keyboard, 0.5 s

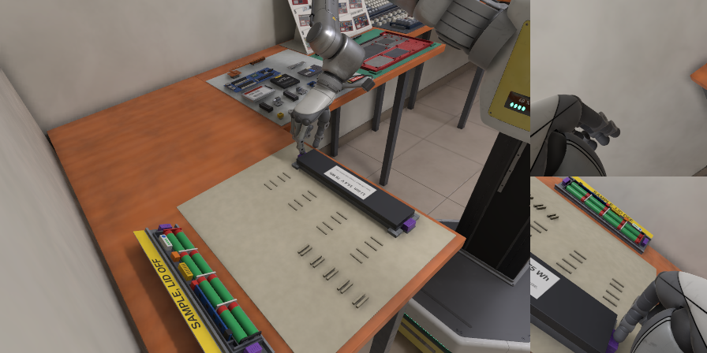R 67 500 684, -10 99 -8, -79 -12 -60, 18, tips 15 26 134, 16 75 135, 7 47 80, -11 44 71. L 341 224 60, 0 100 0, 79 0 61, 104, tips 9 10 133, 25 -112 135, 6 -113 135, -11 -113 131. Base. Camera 530, -6 65 75, 100 10 0

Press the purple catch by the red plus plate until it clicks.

R> r36 z21 thumb -2 -14 0 index 0 17 0 L> a1 w1
